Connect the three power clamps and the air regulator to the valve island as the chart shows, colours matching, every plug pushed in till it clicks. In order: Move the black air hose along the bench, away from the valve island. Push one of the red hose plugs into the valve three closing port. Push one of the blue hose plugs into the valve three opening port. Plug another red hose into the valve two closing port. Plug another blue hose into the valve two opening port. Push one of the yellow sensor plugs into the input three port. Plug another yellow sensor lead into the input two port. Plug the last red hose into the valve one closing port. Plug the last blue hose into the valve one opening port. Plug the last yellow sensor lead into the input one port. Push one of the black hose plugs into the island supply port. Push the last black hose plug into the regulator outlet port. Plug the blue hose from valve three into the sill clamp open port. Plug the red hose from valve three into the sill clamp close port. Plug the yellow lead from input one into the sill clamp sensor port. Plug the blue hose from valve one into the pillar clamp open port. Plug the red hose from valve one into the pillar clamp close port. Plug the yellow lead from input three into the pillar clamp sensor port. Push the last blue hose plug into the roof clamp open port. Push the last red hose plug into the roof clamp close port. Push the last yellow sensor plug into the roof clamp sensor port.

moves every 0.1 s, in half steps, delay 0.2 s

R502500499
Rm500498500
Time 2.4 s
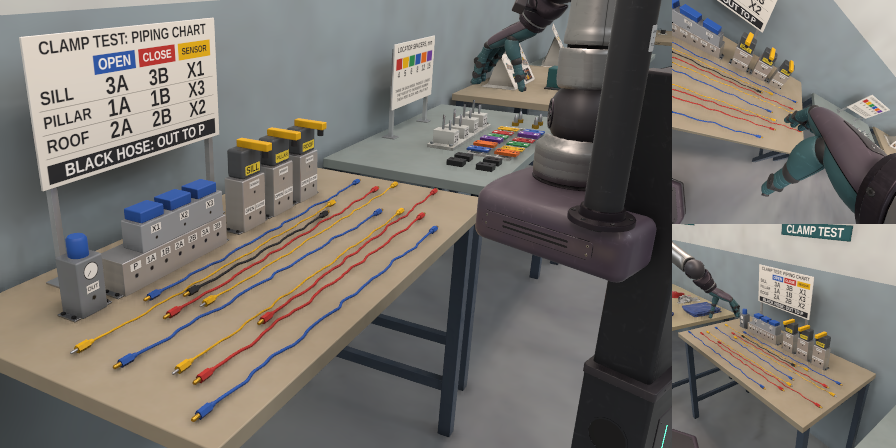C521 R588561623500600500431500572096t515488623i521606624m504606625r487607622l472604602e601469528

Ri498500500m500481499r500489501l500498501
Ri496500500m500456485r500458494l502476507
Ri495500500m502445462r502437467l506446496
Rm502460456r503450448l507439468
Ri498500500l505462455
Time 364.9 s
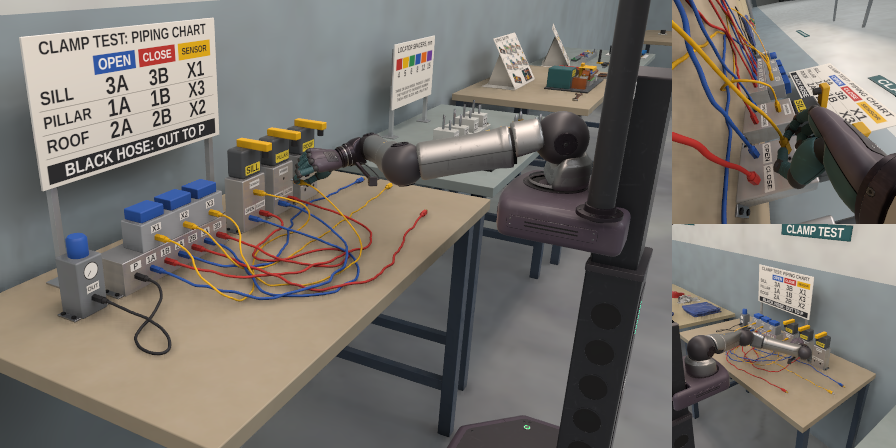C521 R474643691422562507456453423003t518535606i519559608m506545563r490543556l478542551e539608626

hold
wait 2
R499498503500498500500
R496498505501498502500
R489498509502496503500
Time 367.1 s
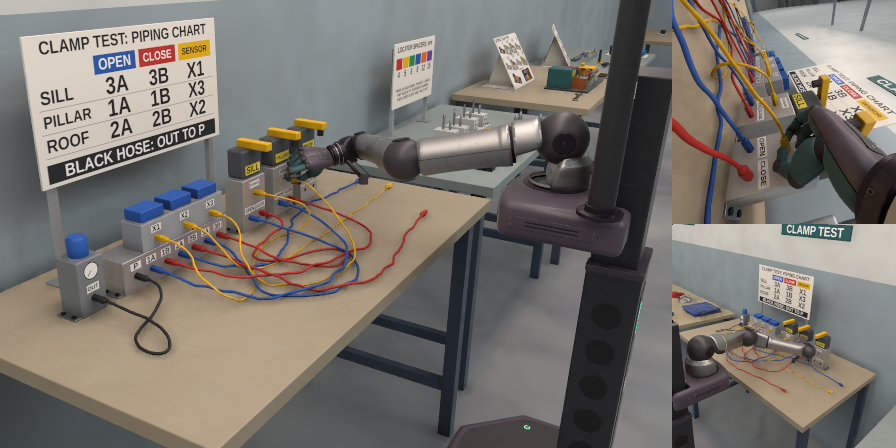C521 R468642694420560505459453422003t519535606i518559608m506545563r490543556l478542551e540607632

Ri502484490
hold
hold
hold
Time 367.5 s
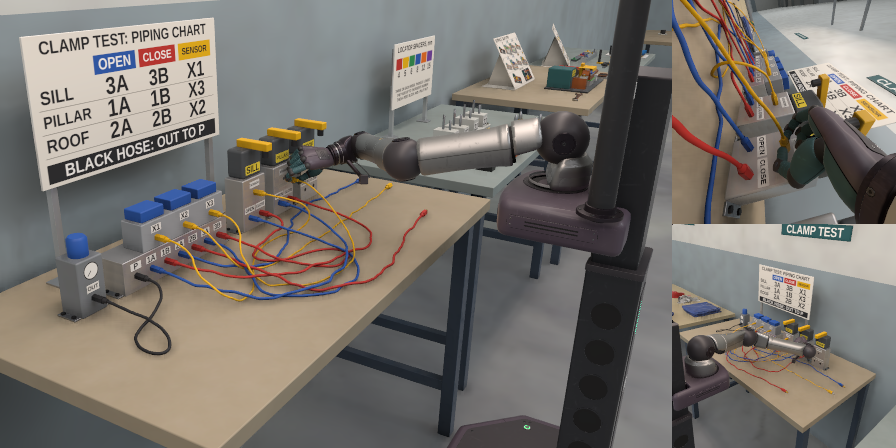C521 R468642694420560505459453422002t519535606i520559608m506545563r490543556l478542551e540607632

hold
R504498500e502510499
R510498497e500508496
R515498494e500508491
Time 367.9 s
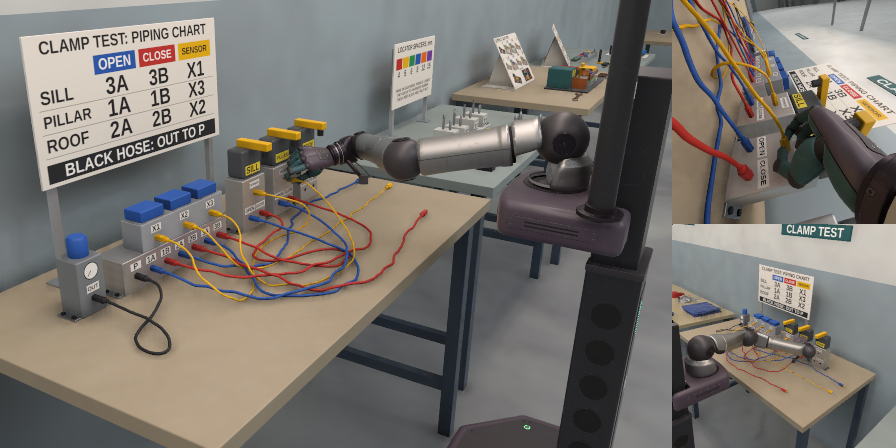C521 R468642694420560505459453422003t519535606i519559608m506545563r490543556l478542551e540607632

R520496491t500513493i502487493m500500499
R520498491t500508495i501492495
R516500491t500508496
R510500494
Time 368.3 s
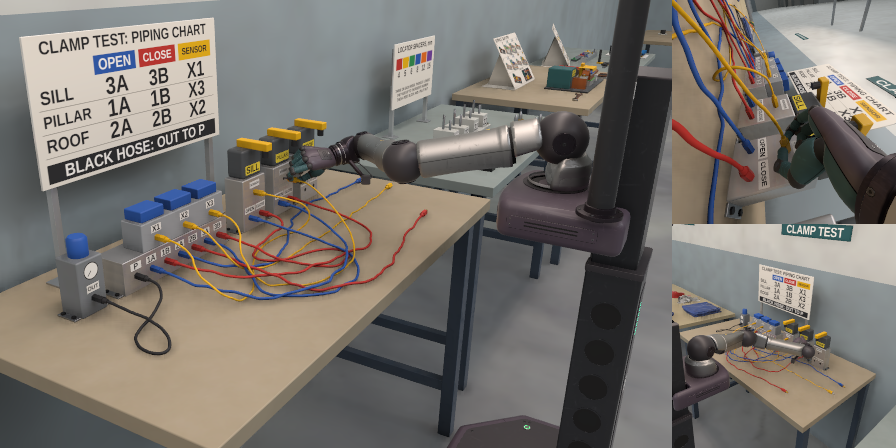C521 R469642694420560505459453422003t518535606i518559608m506545563r490543556l478542551e540608631

R507498496500498500500i502492496
hold
R503498501
hold
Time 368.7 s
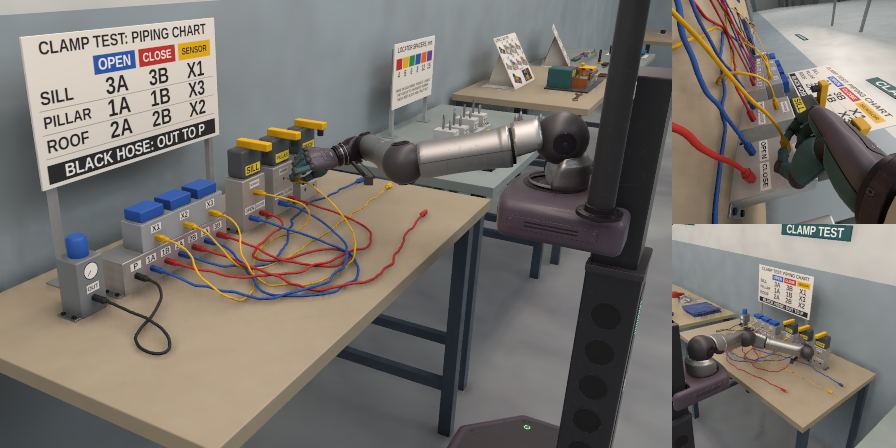C521 R471642692420560505459453422003t517535606i519559608m506545562r490543556l478542551e540609629

hold
hold
R503500501500502500500
R500500500500504500500
R498502501501508502500
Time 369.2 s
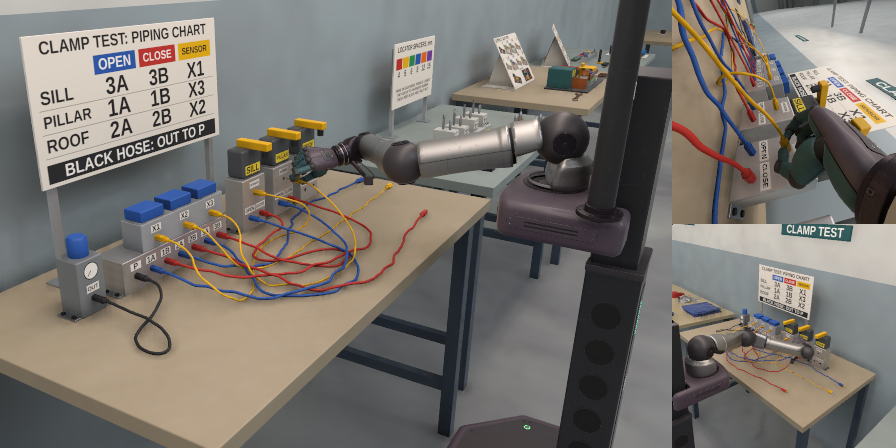C521 R471642692420560505460453422003t517535606i519559608m506545562r490543556l478542551e540609630

R494504501501510502500
R490504503
R488502507
R489498509
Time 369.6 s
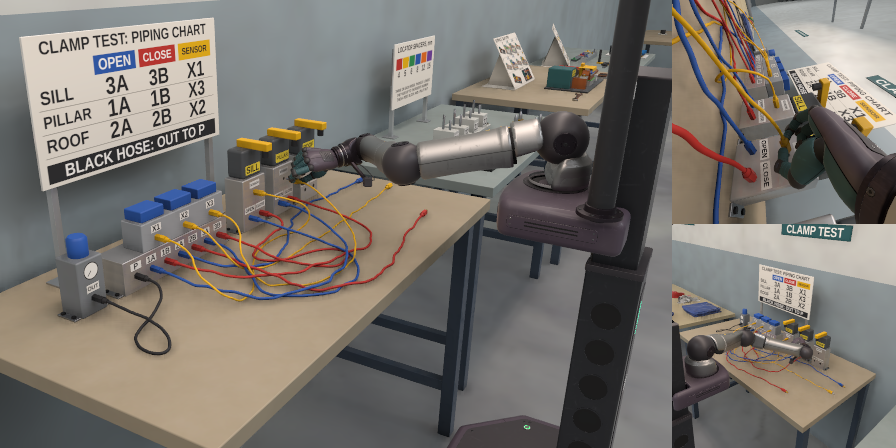C521 R470643693420560508457453423003t517535606i519559608m506545562r490543556l478542551e540609628

R491496509500502500500
R494496506
R496496505
R497494506t502510495i501490495m500500501
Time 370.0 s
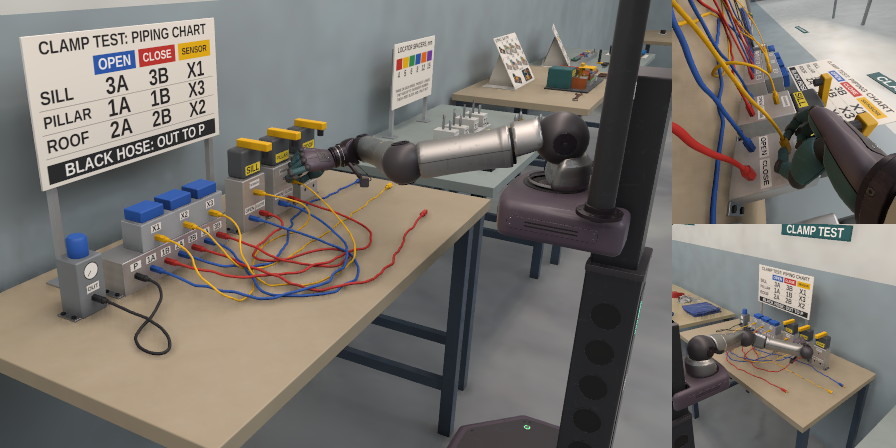C521 R468643694420560509456453424003t517535606i519559608m506545562r490543556l478542551e540608629

Rt502511494i501489494
R498494505t502513493i502487493
Rt502515492i503486492
Rt501516491i501485490
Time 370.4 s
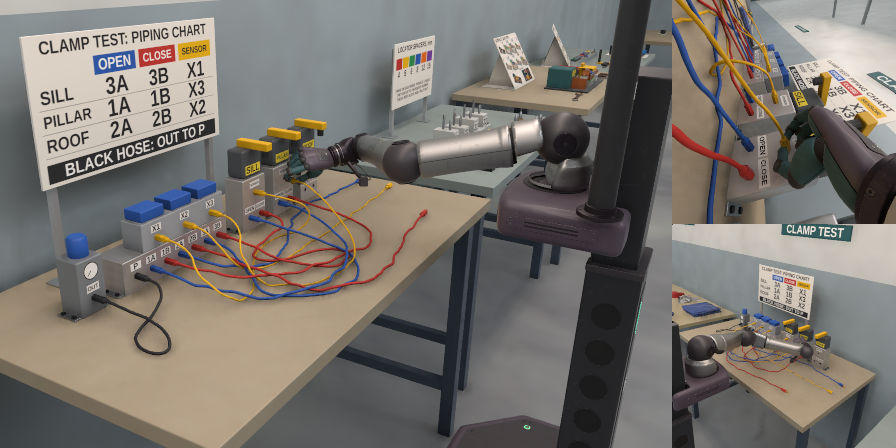C521 R468642694421560509455453424003t518535606i519559608m506545563r490543556l478542551e540608629

Rt501517491i497485490
Rt502517491
hold
hold
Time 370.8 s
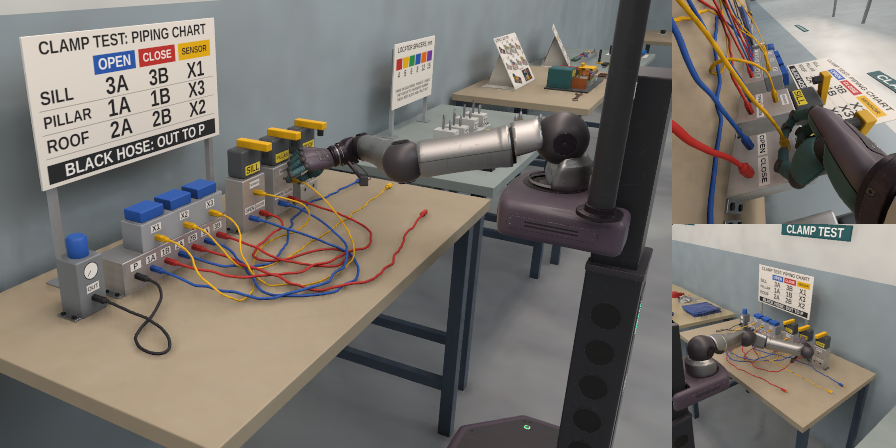C521 R468643695421560510455453424002t517535606i523558608m506545563r490543556l478542551e540608630

hold
R507496501
R511496499
R518496495
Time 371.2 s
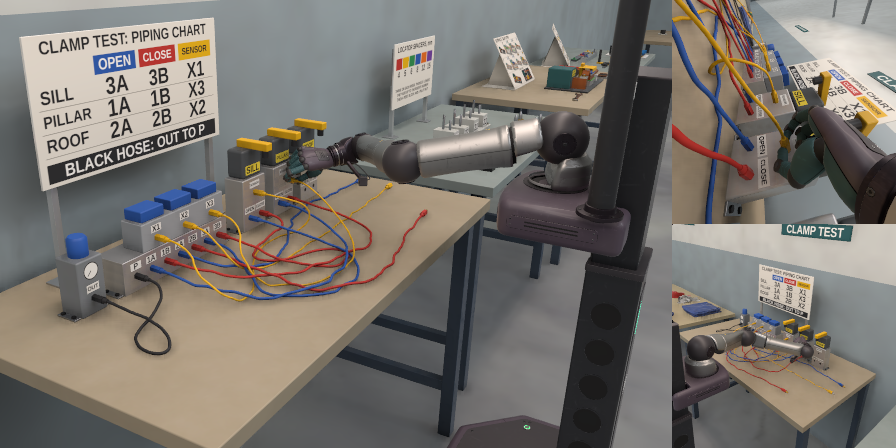C521 R467642694421560510455453424002t518535606i520559609m506545563r490543556l478542551e540608629

R522496490
R522498490
R517498493t503515491i501485490
R511500496t503511494i501490493m500500499
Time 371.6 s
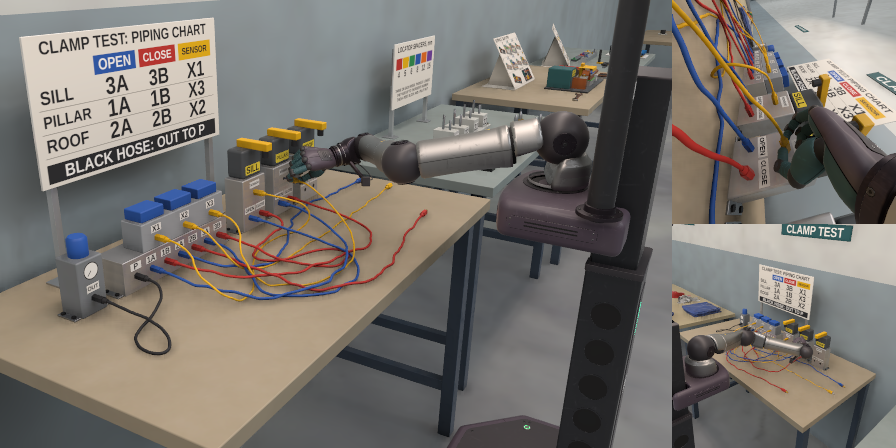C521 R470642694421560510455453424002t518535606i520559609m506545563r490543556l478542551e540608628

Rt502508496i499492495
R503498498
hold
Ri501493496
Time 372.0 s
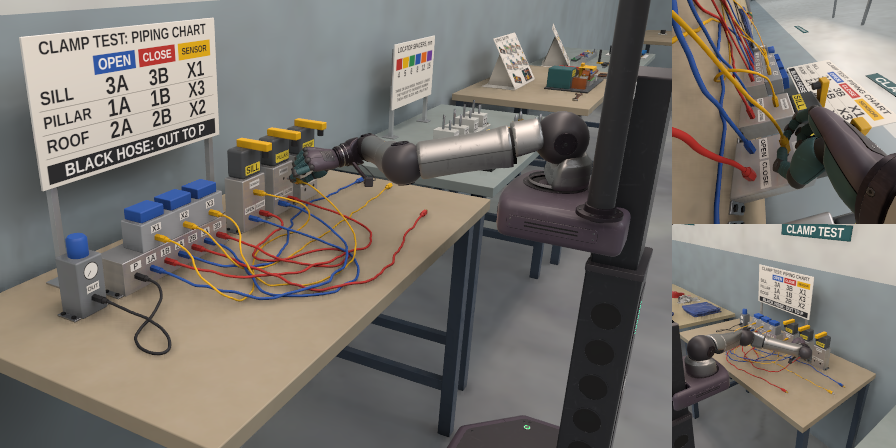C521 R471642693421560510455453424002t519535606i520559608m506545562r490543556l478542551e539608627

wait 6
R504498500501498502500
R503498501
R502498499504494503500
R500500500505490504500
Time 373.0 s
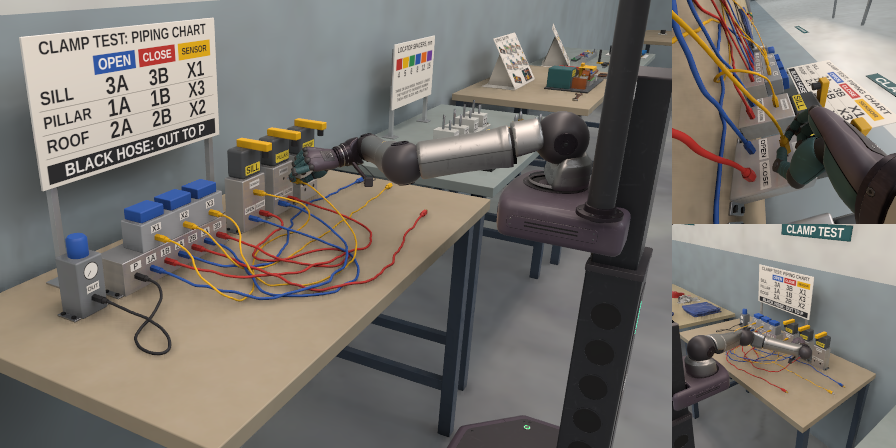C521 R471642693420560510455453424003t519534607i518559608m506545562r490543556l478542551e539608627

R500500500506486506500
R499502503504486507500
R497502504503488505500
R493500504503490505500
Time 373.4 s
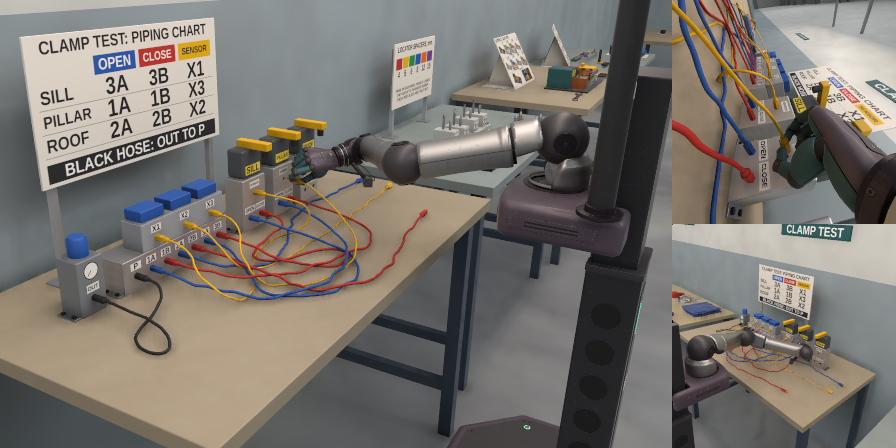C521 R471642692419558507460454421003t519534607i518559608m506545562r490543556l478542551e540608629

R491500505
R490498506
R492498507
R494498506
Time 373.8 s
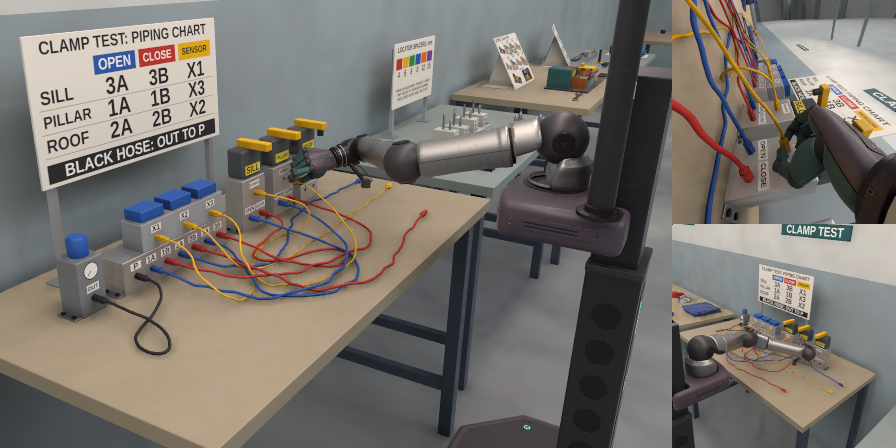C521 R469642693417556503466454418003t519534607i518559608m506545562r490543556l478542551e541609633

R496496505t499508496m500500501
R497494504
R497494504t499509495i502492495
R497494504t499511494i502490494
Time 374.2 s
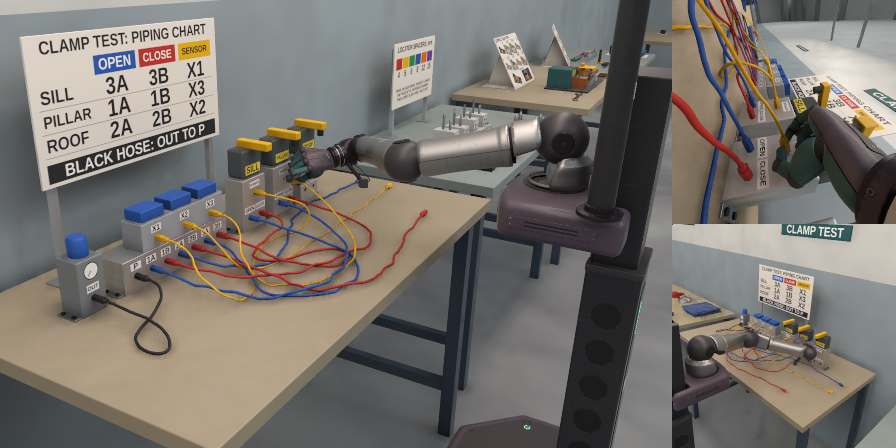C521 R468643694417555503467454418003t520534607i518559608m506545562r490543556l478542551e541609634

R497494504t499513494i502489494
Rt499514492i502487493
Rt500516491i503486492
Rt500517490i503484491
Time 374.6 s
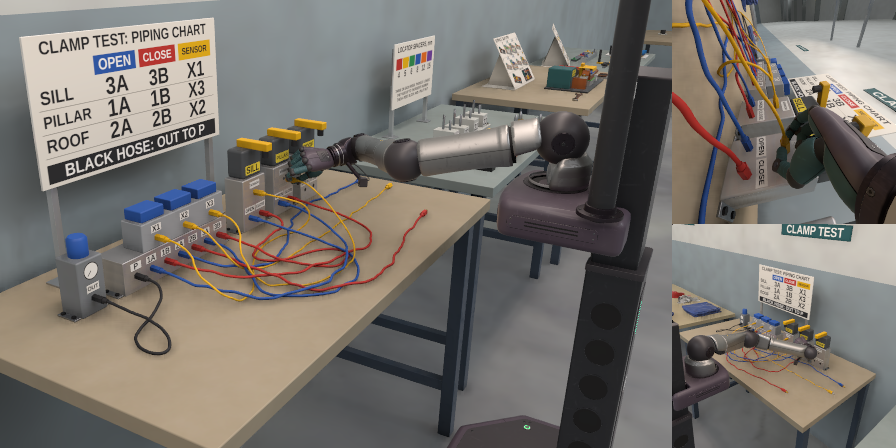C521 R468642694417555503467454418003t520534606i518559608m506545563r490543556l478542551e541609635

hold
hold
hold
hold
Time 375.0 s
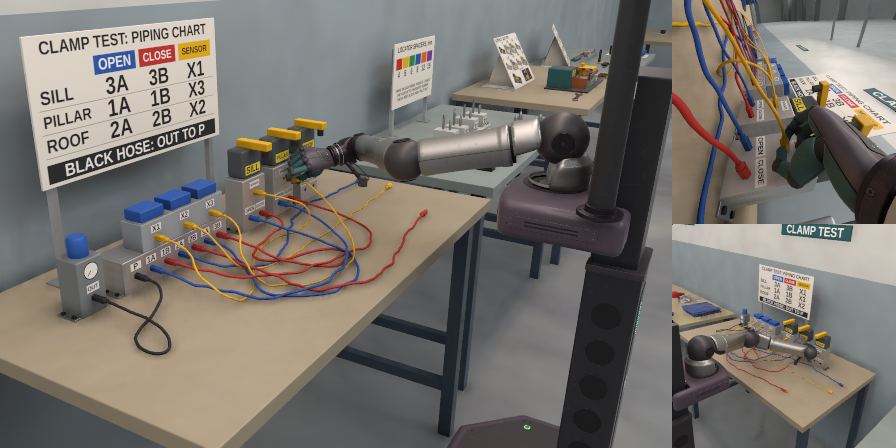C521 R468642694417555503467454418003t520534606i519559608m506545563r490543556l478542551e541608635

R497498499t501522486i503480487
R496498500498500501500t501523485i503480486
R493498504496502505500i504479485
R492498507495502507500t501523484
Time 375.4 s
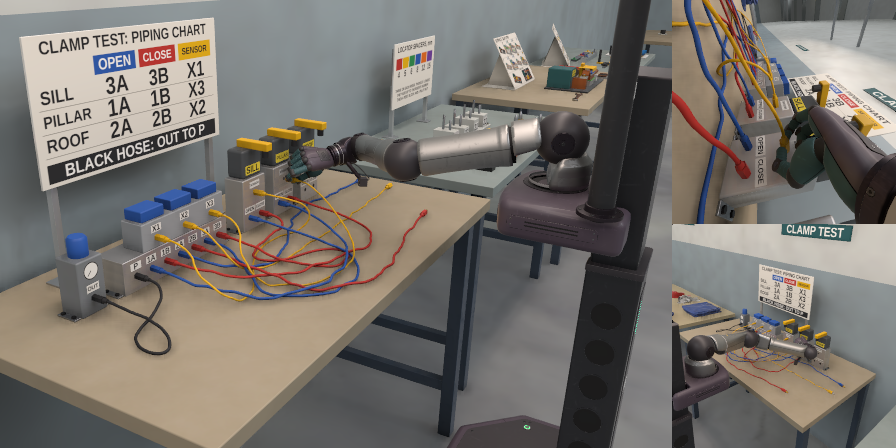C521 R468642694417555503467454418003t520534606i519559608m506545563r490543556l478542551e541608635

R491498509491502509500e507508517
R491498512491504512500
R491498512489504513500
R491498512489504513500
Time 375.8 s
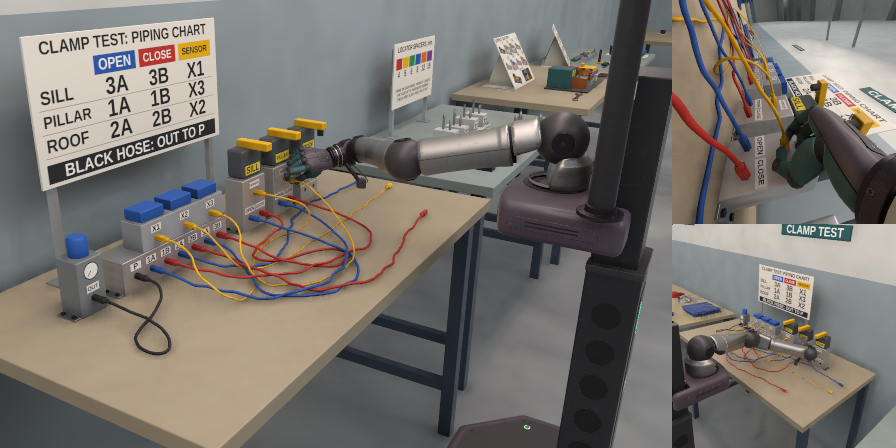C521 R467642695415553502468451419003t520534607i518559608m506545563r490543556l478542551e541609636

R491500512489504513500
R492500511488504511500
R496502509490504510500
R493502508491504509500t498523485
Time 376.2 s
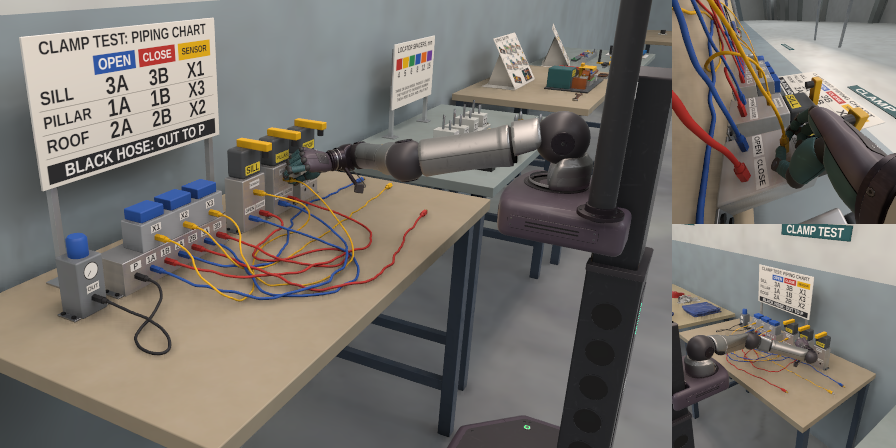C521 R465642695412547500470444423002t521535606i518559608m506545563r490543556l478542551e542610638

R494502510
R495502512496502505500
R496504514t500522485
R496506514
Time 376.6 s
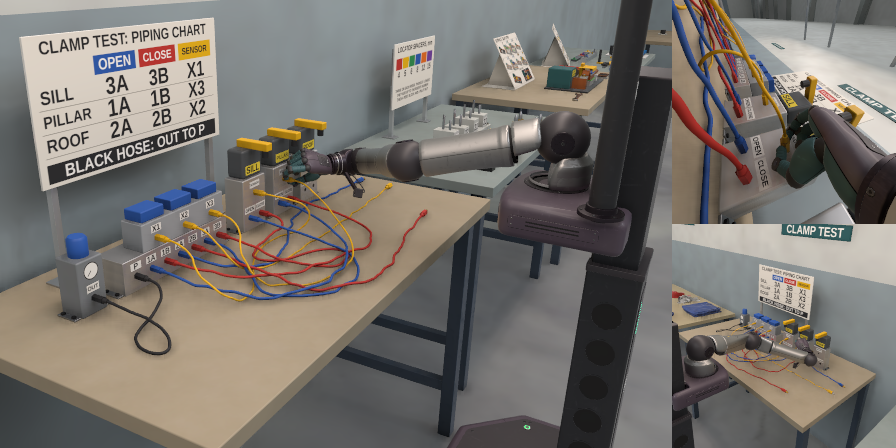C521 R465642695410543499472439426002t521535606i518559608m506545563r490543556l478542551e543610639

hold
hold
hold
hold
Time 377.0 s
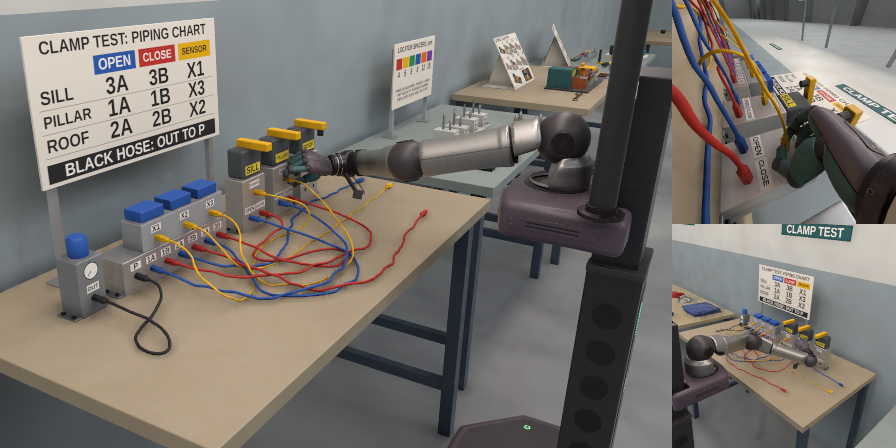C521 R465642696409542499473438427002t521536606i518560608m506545563r490543556l478542551e543610640

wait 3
R496502509t500511494i503487494
R499502507t500499500i500499500
R501500502500500500500t500497500i499502500
R503498498t499495500i498503500
Rt500495501i499503499
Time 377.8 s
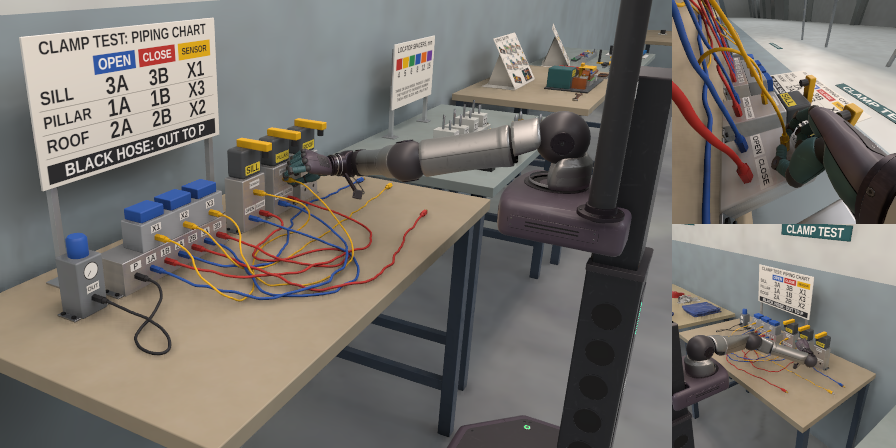C521 R465642696409542499472438427002t522536605i519562608m506545563r490543556l478542551e543610640

R507494496
R509490500t500498500i500501500
R511486503t499498500m500499504r500499502l500499501
R519478510t498498500m500500506r500498506l501498505
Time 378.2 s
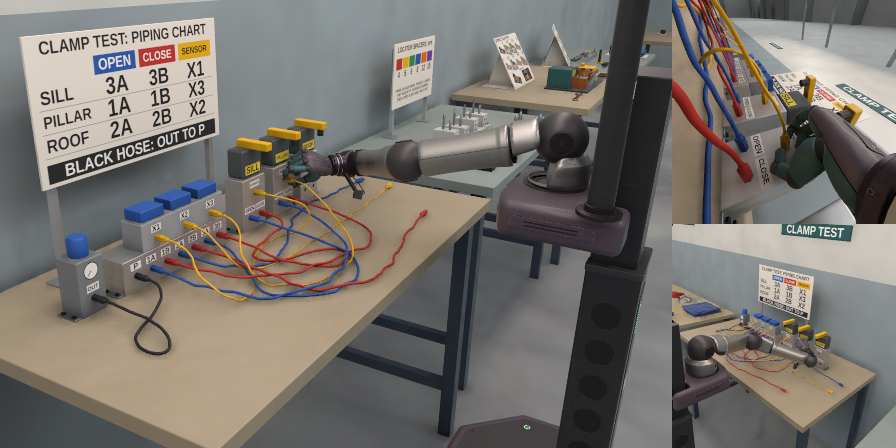C521 R465642696409542499472438427009t521531606i518565607m506545563r490543556l478542551e543610639

R526470513t497499501m500500506r500499504l500499504
R529466516m500500506r500497504l500500504
R527466515m500499505r500498504l501499504
R521472513m500499504l501499504
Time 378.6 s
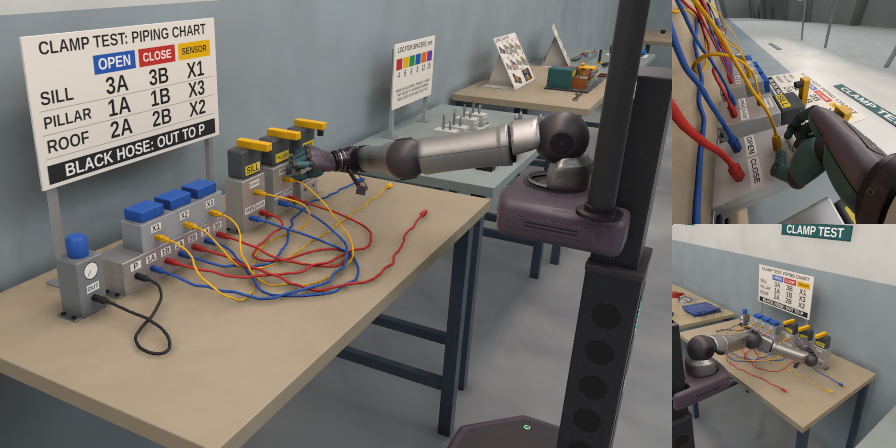C521 R468639697409542499473438427011t519529606i518565608m506545569r490541560l478540555e542609639

R517480509l501499503
Rr500501502
hold
hold
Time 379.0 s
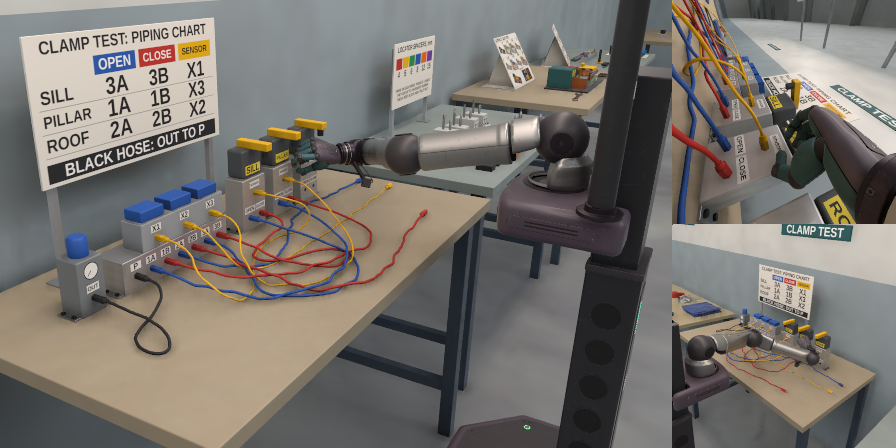C521 R471635699409542499472438427010t518529607i518565608m506544574r490539564l479539559e542606640

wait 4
R503498501e499492507
Re497468511
Re497444523
Re498428526
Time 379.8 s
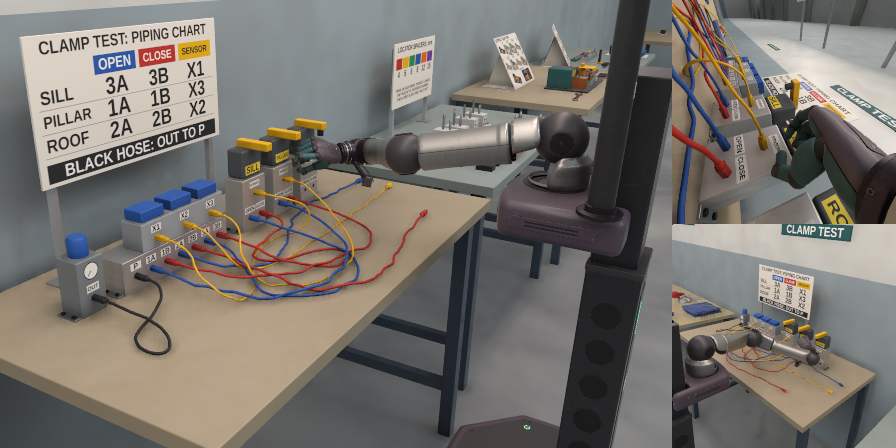C521 R471634699409542499473438427010t518529607i518565608m506544574r490540566l479539559e542606640

Re503422530
Re507426537
hold
hold
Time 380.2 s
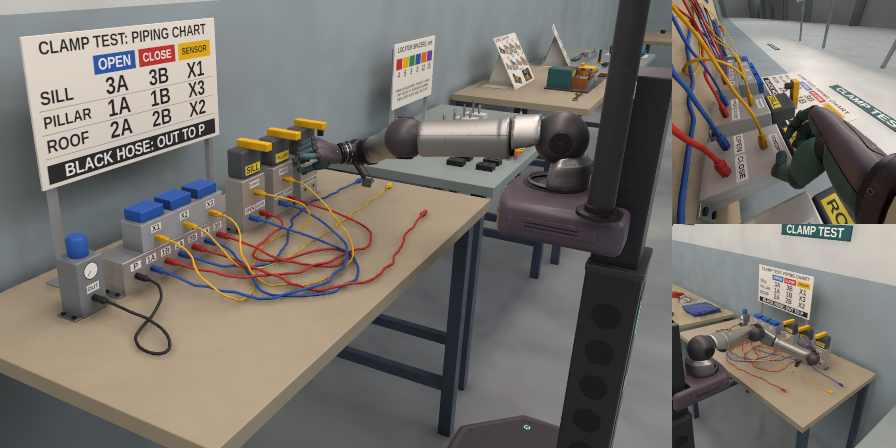C521 R471634700409541499473438427010t518529607i518565608m506544574r490540566l479539559e542596643

hold
hold
R502498499
Re528424555
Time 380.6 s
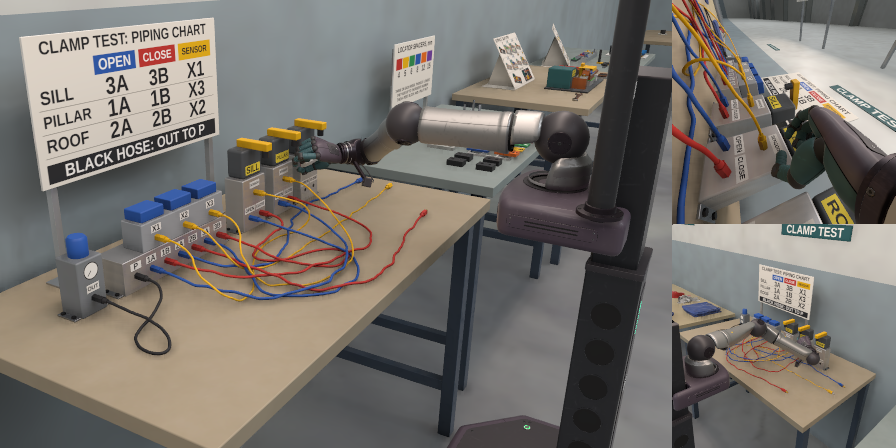C521 R471634699409542499473438427010t518529607i518565608m506544574r490540566l479539559e542589646

Re572364618
R502492499501498502500e585366627
R501488493e581406608
Re570440580
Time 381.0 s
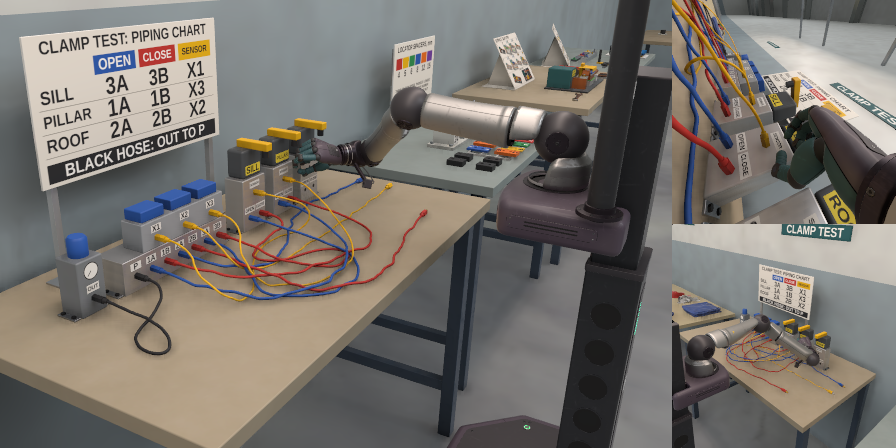C521 R472636701409542500471437428010t518529607i518565608m506544574r490540566l479539559e545581652

Re559466565
Re559476561
Re558486559
Re560492558
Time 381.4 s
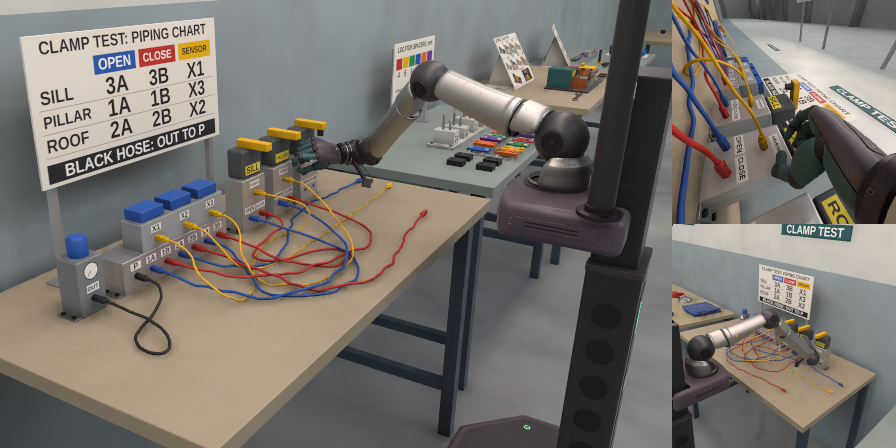C521 R471634699409541499473438427010t518529607i518565608m506544574r490540566l479539559e558568668

Re562500557
R505496497t499498500i499501500e559502552
R512496493
R525494488i500501500
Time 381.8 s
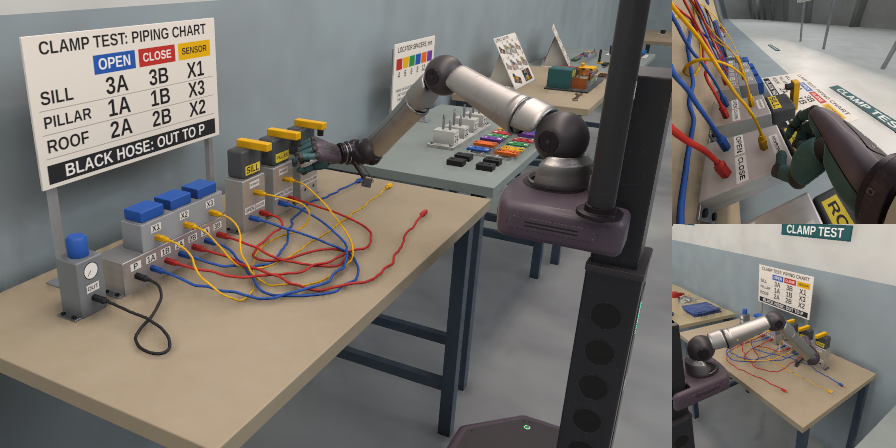C521 R471634699409541499473438426010t518529607i518565608m506544574r490540566l479539559e567566677

R543492478
R564490471
R588486465
R607484466
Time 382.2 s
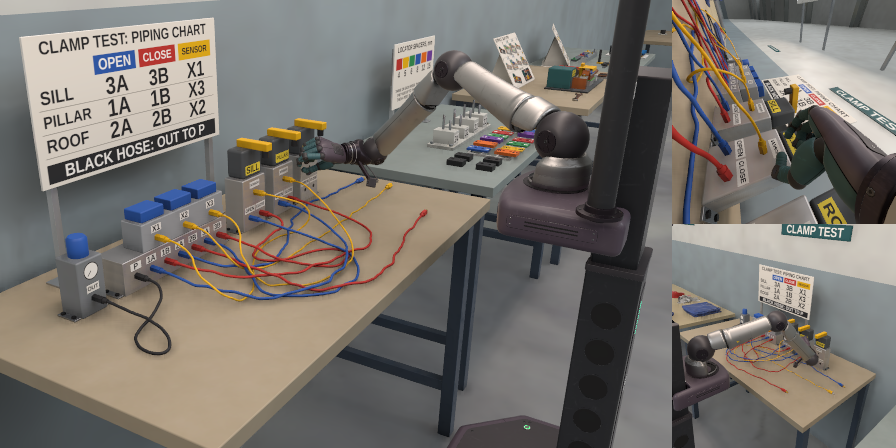C521 R475634698409541499473438426013t517528607i517567608m506544574r490540566l479539559e573564682

R621480474
R622476489
R615476505
R600476515
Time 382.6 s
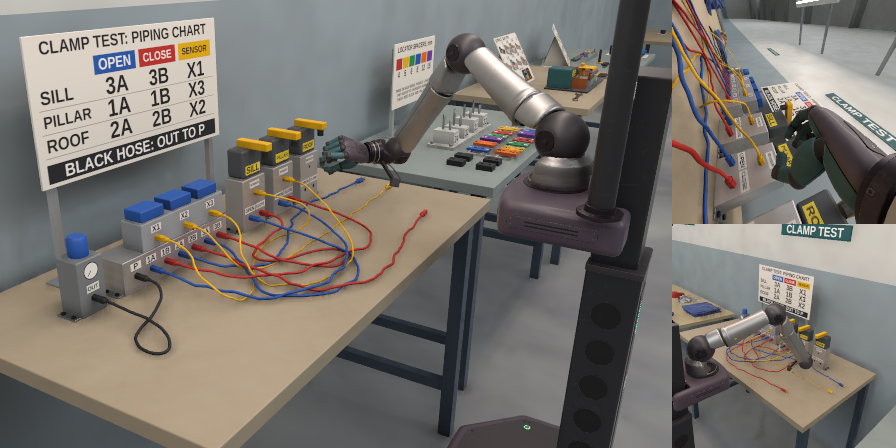C521 R493631693409541499473438426013t517528607i518567608m506544574r490540566l479539559e580553682

R581480519
R564482517
R545488511
R529492507e519494505
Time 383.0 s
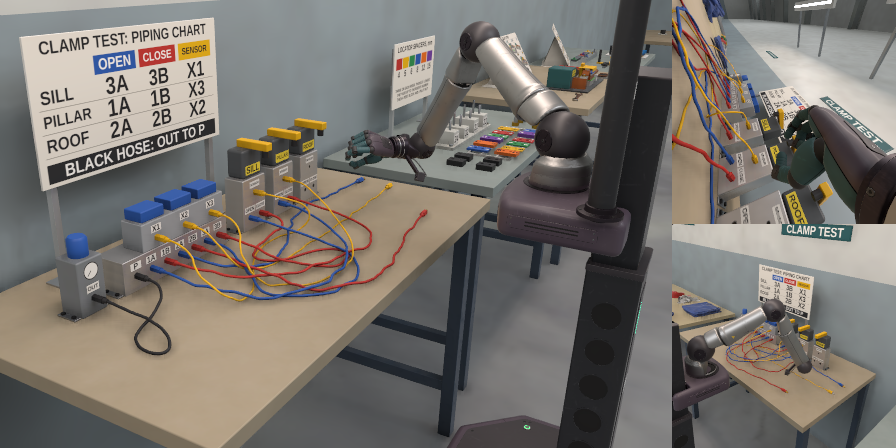C521 R509628695409541499473438426013t517527607i518567608m506544574r490540566l479539559e588546682

R515496503
hold
hold
hold
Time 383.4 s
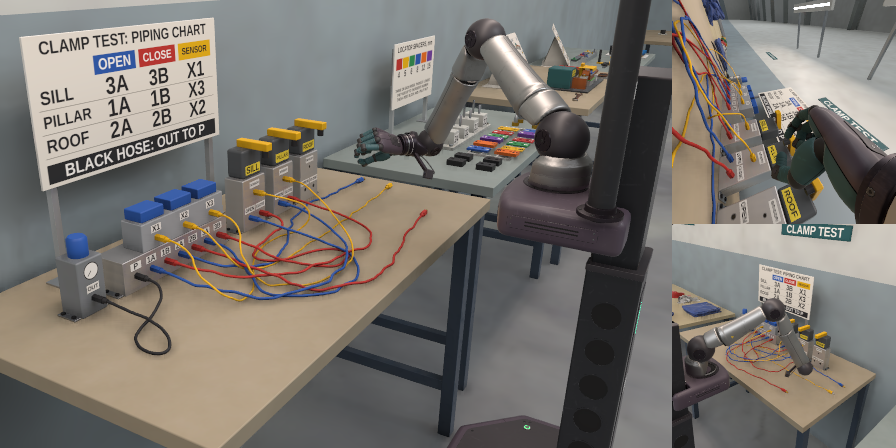C521 R513627696409541499473438426013t517528607i518567608m506544574r490540566l479539559e591544683

hold
hold
R501498497
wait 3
R497502504501504497500
R493510513502510495500
R487520530500520488500e480498488
R483530548501530481500e469496481
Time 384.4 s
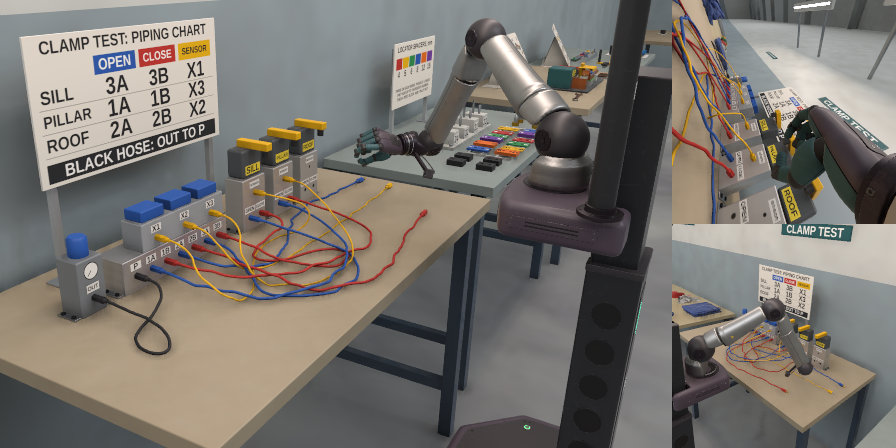C521 R513627697409542499472438427013t517527607i518567608m506544574r490540566l479539559e592544683

R482540567502542476500e458494473
R485544584504552470500e452492467
R495548601504562466500e447488459
R507544620505572463500e441488453
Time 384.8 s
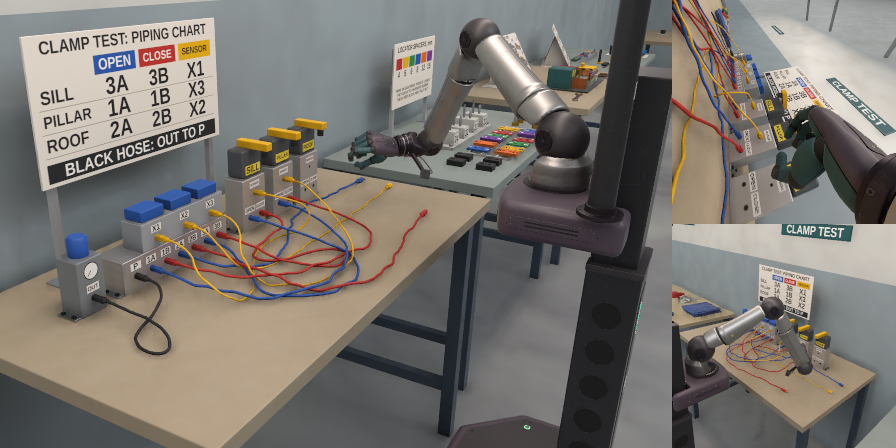C521 R510632705415551515453442433013t517527607i518567608m506544574r490540566l479539559e588544681

R524538633505580463500e437488444
R542530641506588462500e434488436
R563520641508592461500e430490427
R579508633511592457500e428490416
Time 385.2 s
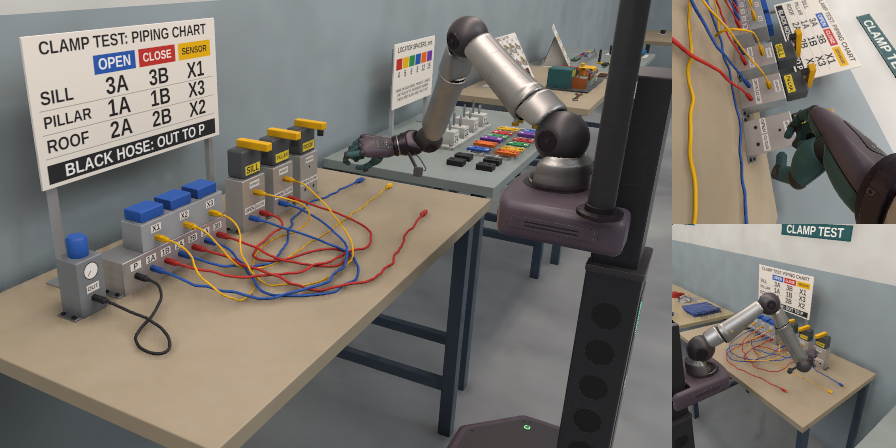C521 R512640726439566545421456457013t517527607i518567608m506544574r490540566l479539559e579542674

R586494613512588456500e428494412
R586480589511582457500e433496409
R582470564509576463500e438500409
R576460542508570468500e444502412
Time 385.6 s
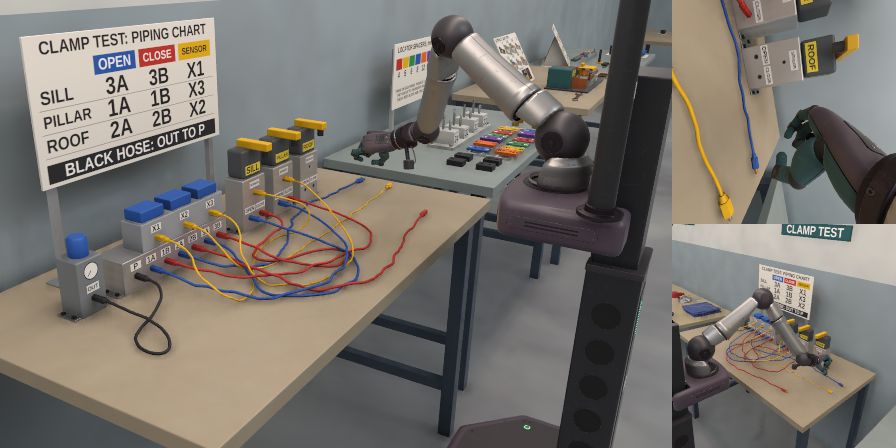C521 R526643748485572568402479500013t517527607i518567608m506544574r490540566l479539559e568541662

R567454522506562474500e451504417
R558452509503556480500
R547456499501546486500
R535464492501538490500
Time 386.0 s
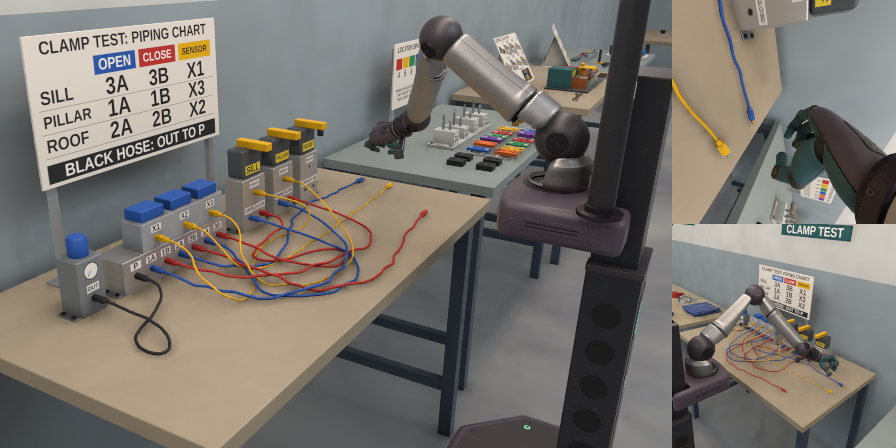C521 R539636756523569569407495537013t517527607i518567608m506544574r490540566l479539559e559541649

R525472491501528493500
R516482491500518496500
hold
hold
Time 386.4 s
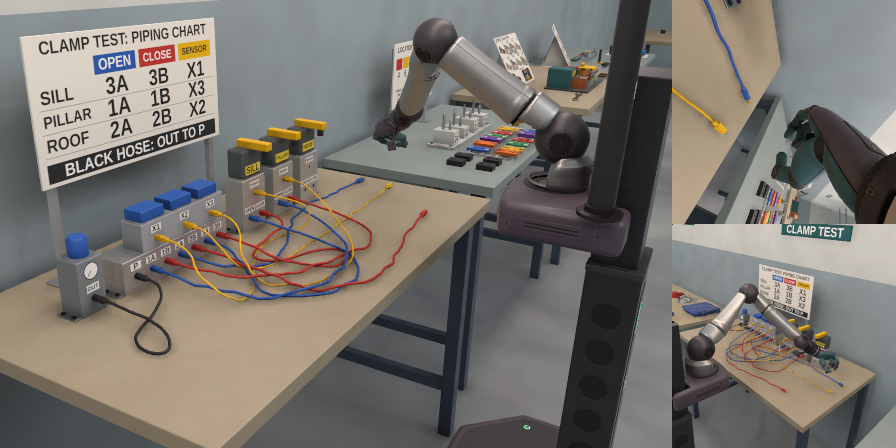C521 R545631755539567563416499554013t517527607i518567608m506544574r490540566l479539559e555541639

hold
R503498501
hold
hold
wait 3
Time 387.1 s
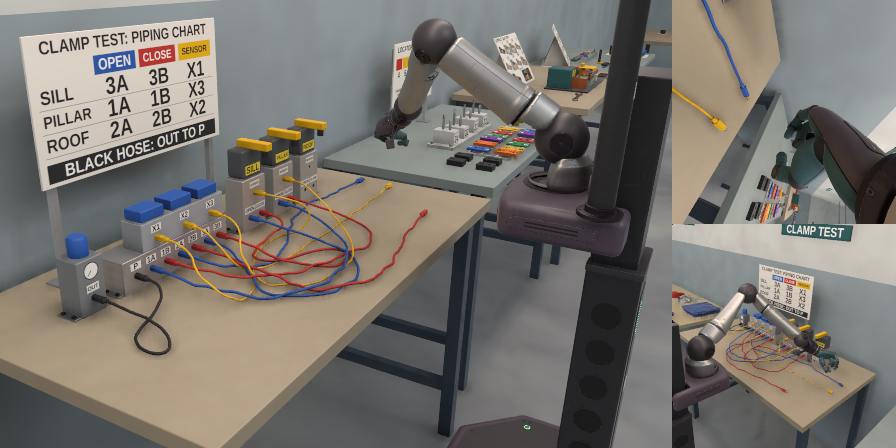C521 R546630754542567561418500557013t517527607i518567608m506544574r490540566l479539559e554541637

R503498501
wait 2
R497504504
R490508506
R474516515
R460524522
R443538534
R431550541
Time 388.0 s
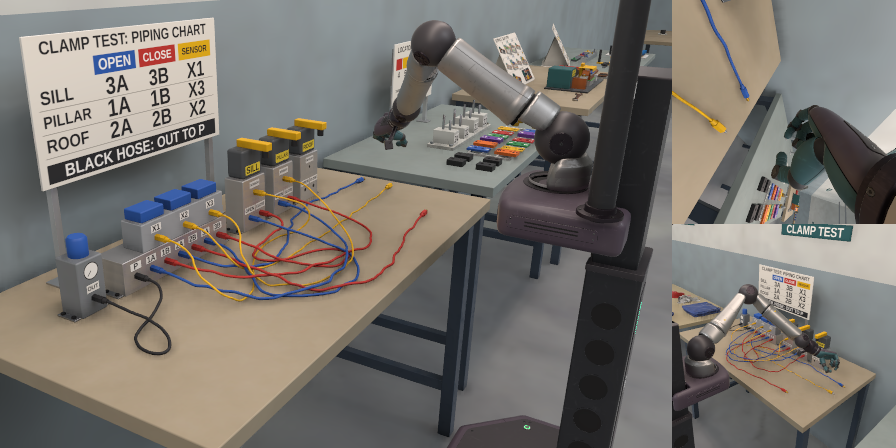C521 R544631755542567561418500557013t517527607i518567608m506544574r490540566l479539559e553543638

R424564545
R425572542
R435574536
R448572529
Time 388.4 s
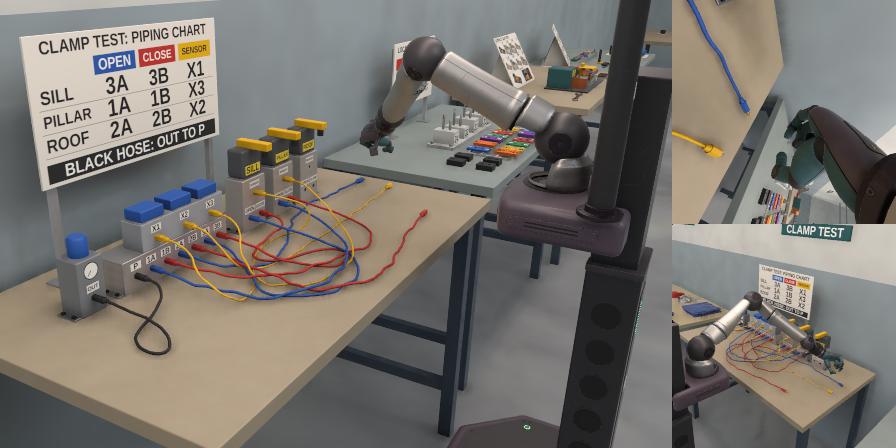C521 R535637761543567561418500557013t517527607i518567608m506544574r490540566l479539559e549553643

R460562522
R470552517
R479538512
R488524507
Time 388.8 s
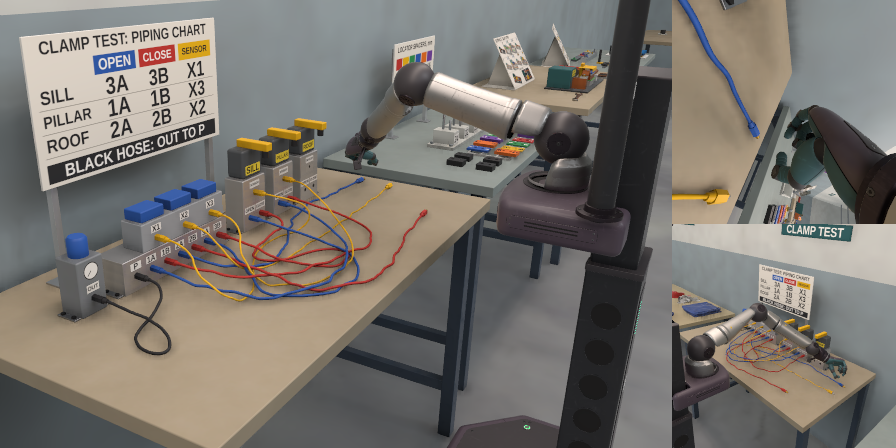C521 R524649767543567561418500557013t517527607i518567608m506544574r490540566l479539559e546568648

R495512503
R498504501
hold
hold
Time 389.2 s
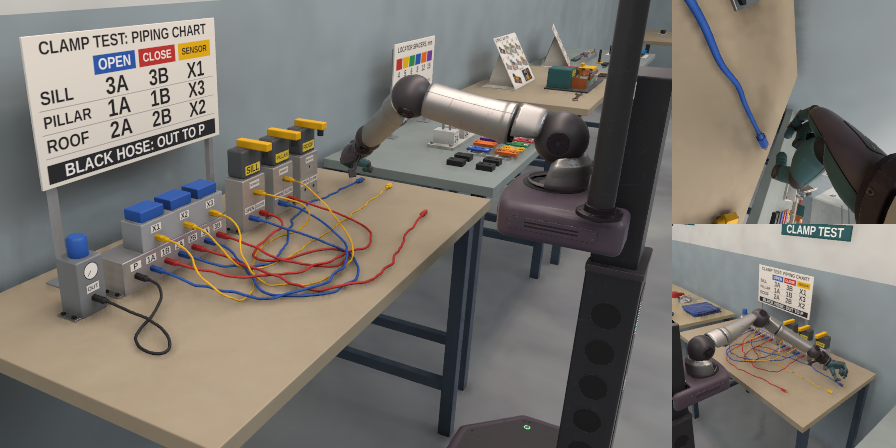C521 R521656769543567561418500557013t517527607i518567608m506544574r490540566l479539559e545574650

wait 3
R502504499
R502512499500502500500
R499526498
R499536498500502500500
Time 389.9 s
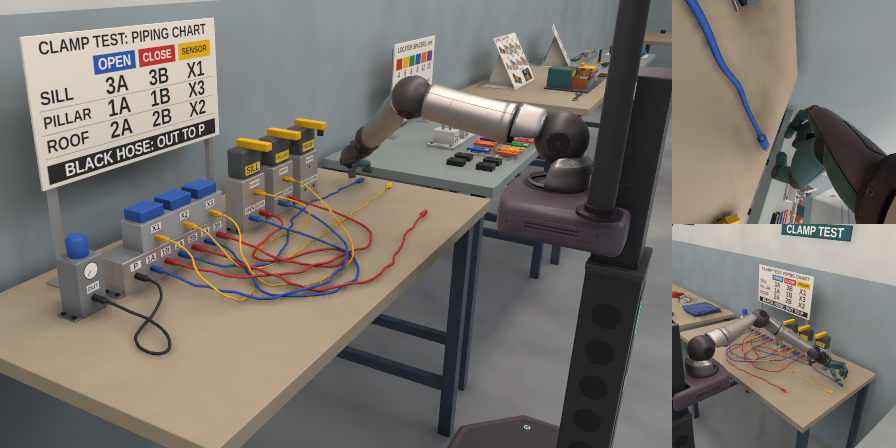C521 R520656769542567561418500557013t517527607i518567608m506544574r490540566l479539559e545575650

R499542498500502500500
R499540498
R502532499
R502522499
